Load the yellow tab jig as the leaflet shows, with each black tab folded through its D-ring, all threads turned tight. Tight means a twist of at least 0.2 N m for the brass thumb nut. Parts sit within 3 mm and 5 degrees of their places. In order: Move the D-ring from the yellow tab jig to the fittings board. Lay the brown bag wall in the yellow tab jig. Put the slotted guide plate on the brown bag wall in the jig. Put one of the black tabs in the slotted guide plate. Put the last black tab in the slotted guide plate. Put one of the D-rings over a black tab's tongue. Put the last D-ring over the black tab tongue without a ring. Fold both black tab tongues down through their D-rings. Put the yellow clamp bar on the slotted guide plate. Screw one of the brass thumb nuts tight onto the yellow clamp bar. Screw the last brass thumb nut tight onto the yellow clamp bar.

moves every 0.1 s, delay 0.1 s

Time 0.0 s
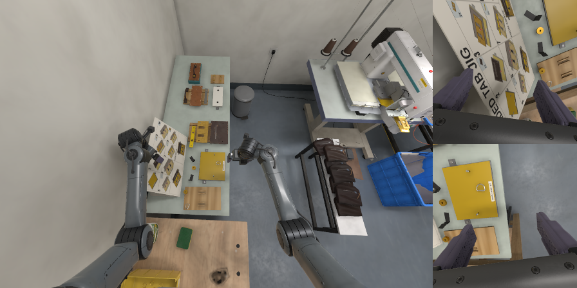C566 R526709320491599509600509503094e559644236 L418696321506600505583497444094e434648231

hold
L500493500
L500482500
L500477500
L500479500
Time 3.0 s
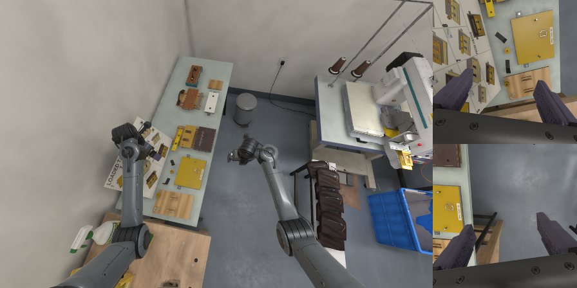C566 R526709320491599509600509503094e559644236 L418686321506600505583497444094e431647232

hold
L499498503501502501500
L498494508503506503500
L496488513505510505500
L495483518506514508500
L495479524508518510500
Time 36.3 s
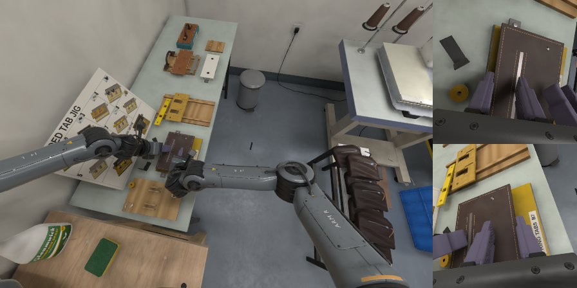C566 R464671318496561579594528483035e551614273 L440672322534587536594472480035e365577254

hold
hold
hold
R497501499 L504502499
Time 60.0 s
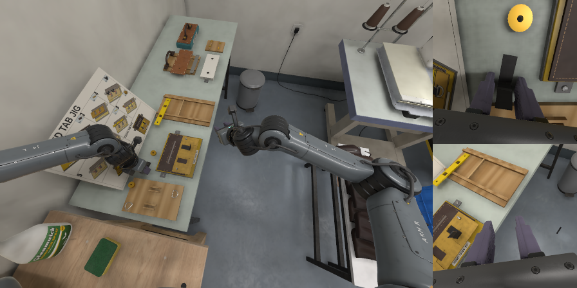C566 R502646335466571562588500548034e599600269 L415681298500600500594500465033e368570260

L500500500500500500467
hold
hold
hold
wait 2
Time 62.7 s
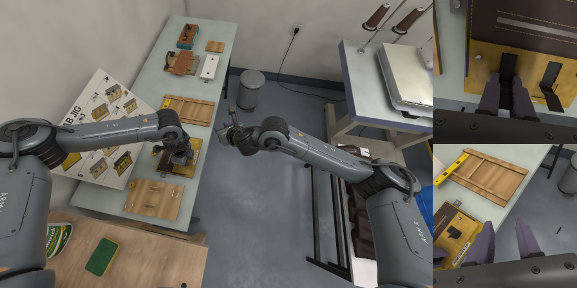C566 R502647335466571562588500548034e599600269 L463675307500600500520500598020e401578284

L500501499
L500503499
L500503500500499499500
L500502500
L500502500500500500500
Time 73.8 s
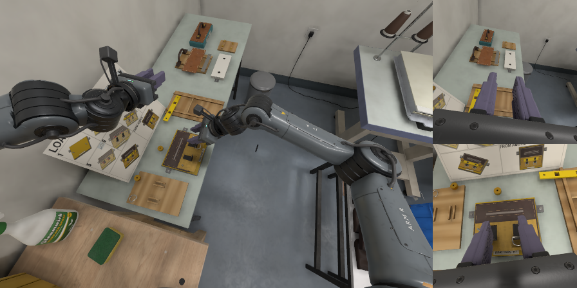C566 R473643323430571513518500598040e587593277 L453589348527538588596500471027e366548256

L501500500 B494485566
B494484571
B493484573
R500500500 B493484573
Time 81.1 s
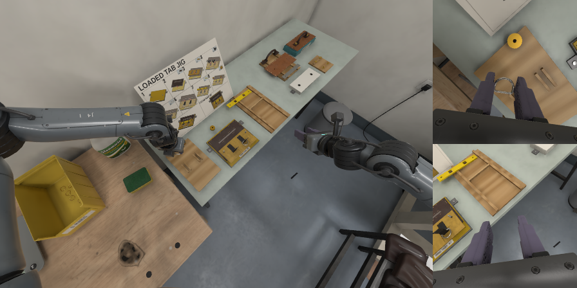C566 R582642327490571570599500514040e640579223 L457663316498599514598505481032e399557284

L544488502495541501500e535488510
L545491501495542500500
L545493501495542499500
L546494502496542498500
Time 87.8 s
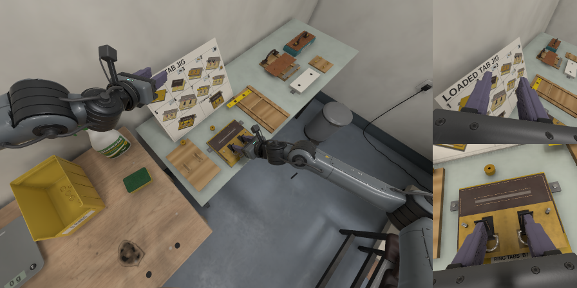C566 R522670329451571551572500569058e618603250 L453589348527538589596500471040e365551253

R489503512
R491505509
R494506505
R498507502
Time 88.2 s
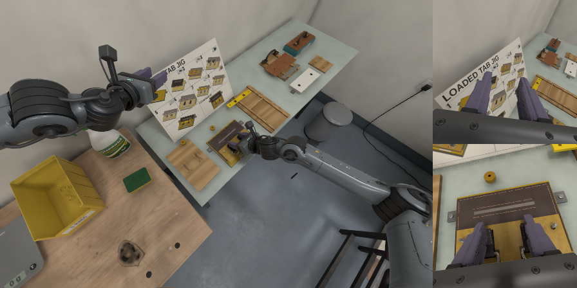C566 R518672334451571551572500569058e613606254 L453589348527538589596500471040e365551253

R501507499
R502506498
R502504499
R502503499
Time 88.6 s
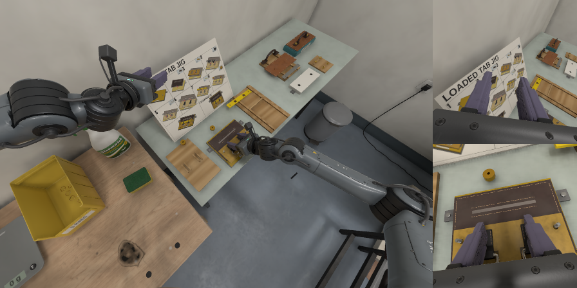C566 R518674334451570551572500569058e612607254 L453589348527538589596500471040e365551253

hold
hold
R504492496
R507478493
R509462492
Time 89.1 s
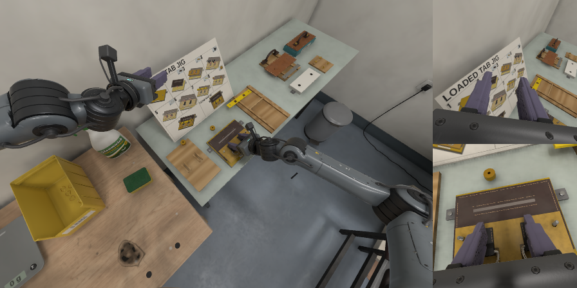C566 R519671333451570551572500569058e613606254 L453589348527538589596500471040e365551253

R510454491
R509452492
R507457493
R504467495
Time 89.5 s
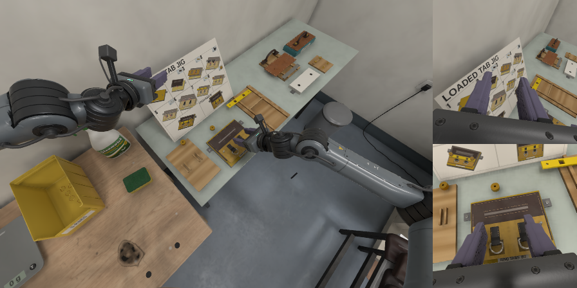C566 R523652329451570552572500569058e620598252 L453589348527538589596500471040e365551253

R502479496
R501489498
hold
hold
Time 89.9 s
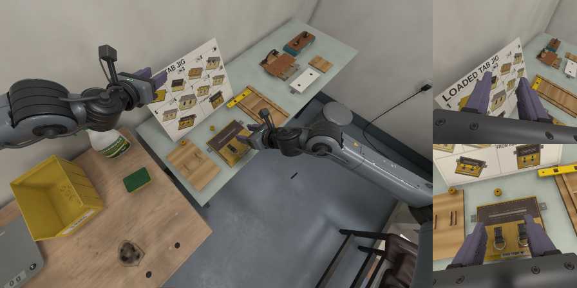C566 R524644327451571551572500569058e622593252 L453589348527538589596500471040e365551253

hold
B500501497
B501503488
B503506475
B504508462
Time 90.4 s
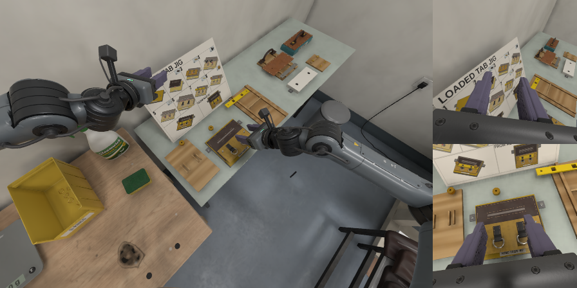C566 R524644327451571551572500569058e622593253 L453589348527538589596500471040e365551252

B506510451
B507512441
B508514434
B508515430
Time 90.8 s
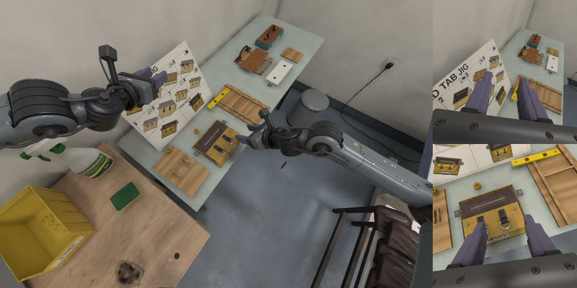C566 R524644327451571551572500569058e621593255 L453589348527538589596500471040e365551250

B508515427
B509515427
L500500499 B509515429
B508514434
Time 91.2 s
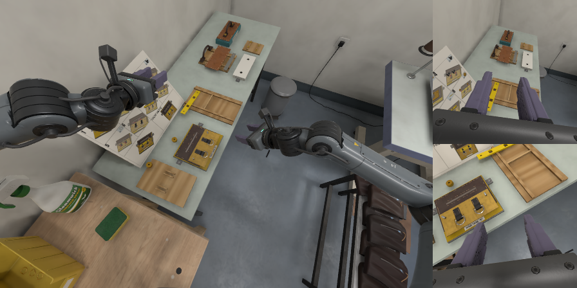C566 R524644327451571551572500569058e621593255 L453589348527538589596500471040e365551249

B506512442
B505510451
B504508462
B503505474
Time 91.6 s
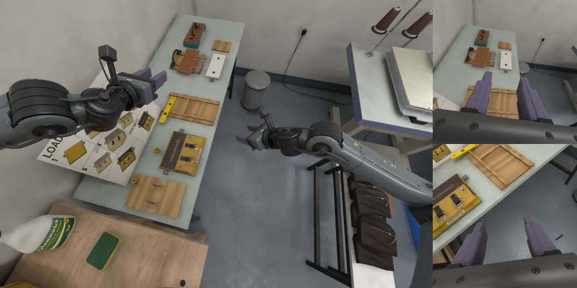C566 R524644327451571551572500569058e622593254 L453589348527538589596500471040e365551251

B502502487
hold
hold
hold
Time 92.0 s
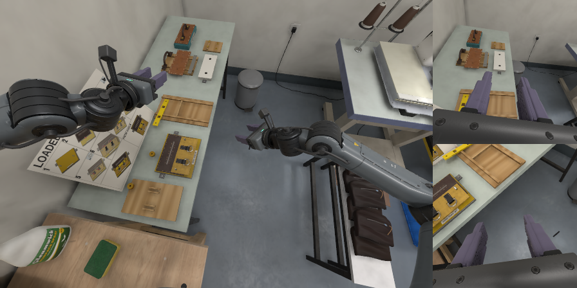C566 R524644327451570551572500569058e622593252 L453589348527538589596500471040e365551253

hold
hold
L493510503496499501500
L485522508493499502500
L480535513491498502500
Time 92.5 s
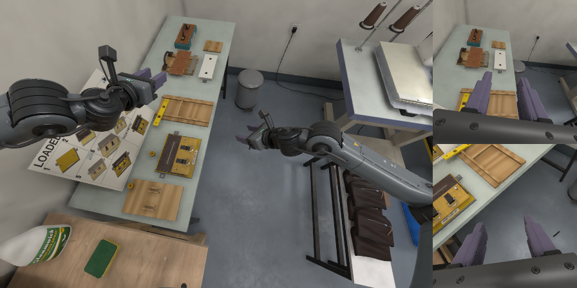C566 R524644327451571551572500569058e622593252 L452590349526540588596500471040e365551253

L477545517489498502500
L476551519489498503500e505507509
L476552519490498503500
L478551519490498502500
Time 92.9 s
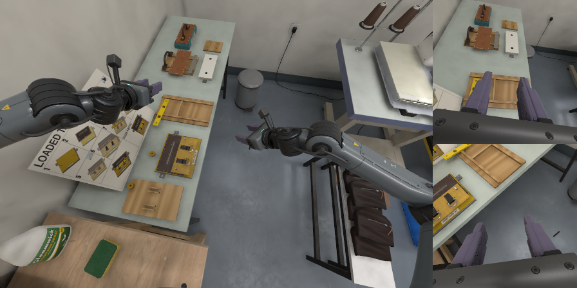C566 R524644327451571551572500569058e622593252 L442609356522554581597499474040e366555256

L479552519490498502500
L480552519492498503500
L482552519492498502500e515513518
L484554518492498502500e519513521
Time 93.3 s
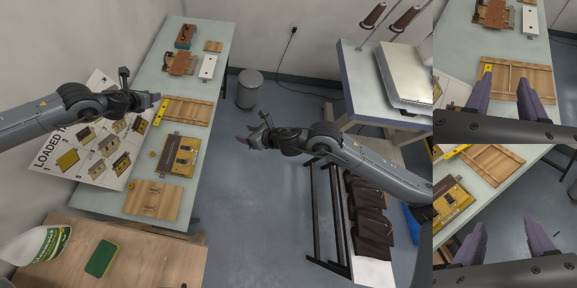C566 R524644327451571551572500569058e622593252 L433632364518566573597499477040e371561262

L486553518493498502500
L489551517494499502500
L493546515495499502500
L496536511
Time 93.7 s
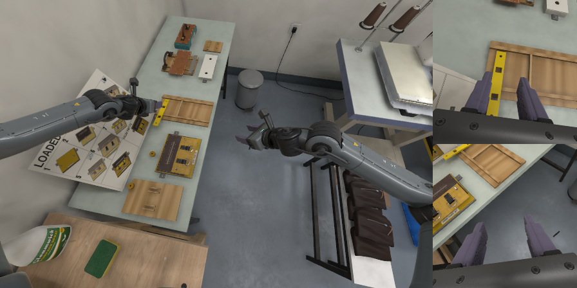C566 R524644327451571551572500569058e622593252 L426656373514574565598500479040e380568272

L499523507
L499511503
L500503501
hold
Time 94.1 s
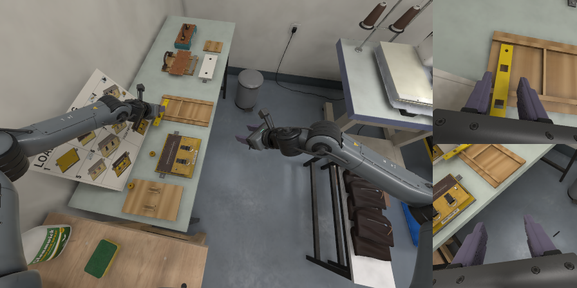C566 R524644327451571551572500569058e622593252 L426668376513576564598500480040e385575275

hold
L500508503
L500517506
L502520506
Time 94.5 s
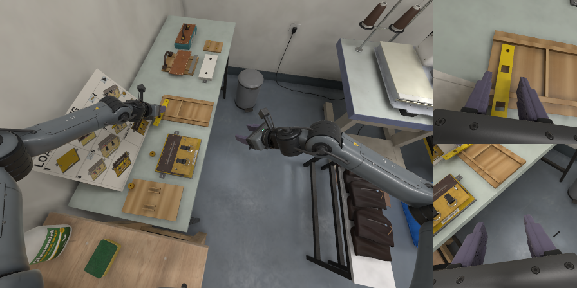C566 R524644327451571551572500569058e622593252 L425670377513576564598500480040e386576276

L502516505
L500509502
hold
L499500500
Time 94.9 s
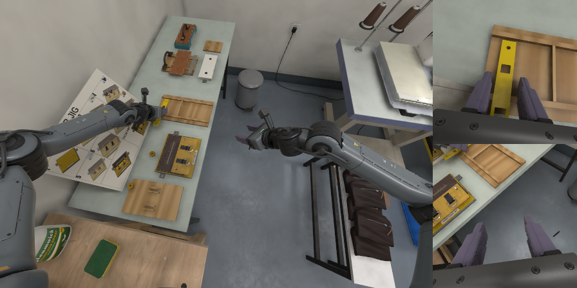C566 R524644327451571551572500569058e622593252 L426676379513576564598500480040e390580278

L500500500499500500460
hold
hold
hold
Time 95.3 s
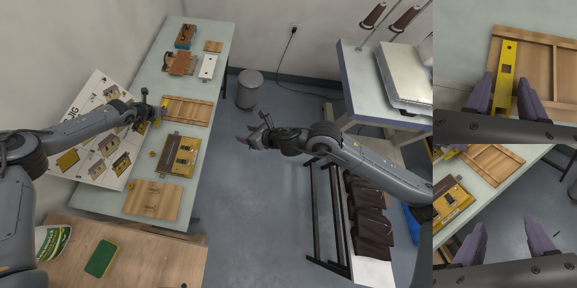C566 R524644327451571551572500569058e622593252 L426676379513576563598500480035e390580278

hold
hold
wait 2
L500489500
L502477497
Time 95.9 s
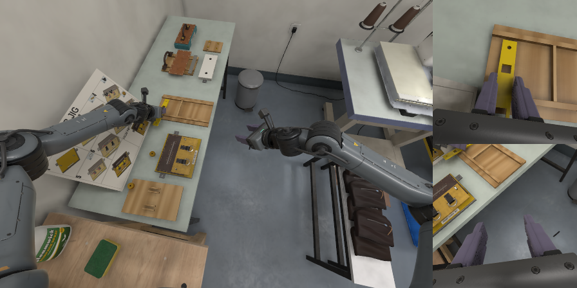C566 R524644327451571551572500569058e622593252 L426676379513576563598500480025e390580278

L507469486501499500500e483476491
L514468472
L520474461501500500500
L524482455502500499500
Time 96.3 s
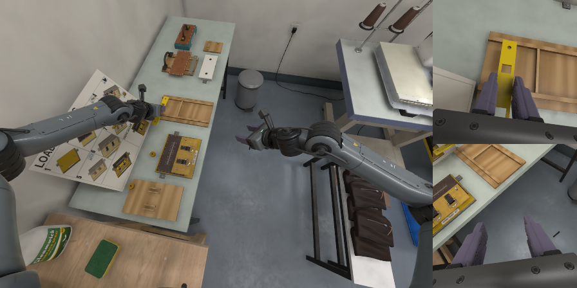C566 R524644328451570551572500569058e622593252 L429664372512576564598500481025e383572274

L525488452
L525493451501500500500
L526498451501500500500e492497494
L527502451501500500500
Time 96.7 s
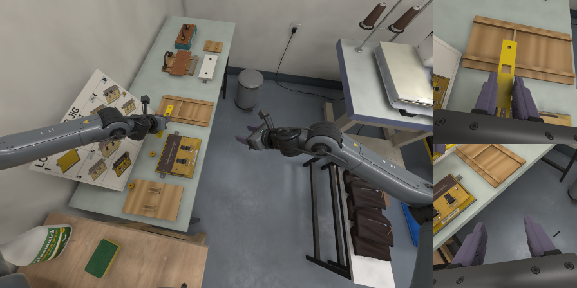C566 R524644327451571551572500569058e622593252 L440658351513574566598500481025e375569267

L526505451502500500500
L525510452
L522517458501500499500
L518522466501500499500
